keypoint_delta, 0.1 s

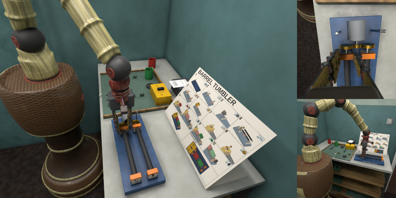R -86 523 463, 0 100 -1, 95 0 31, 36. Base. Camera 604, 3 62 78, 100 -4 0

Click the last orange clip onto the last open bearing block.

R499503501510500502491500496
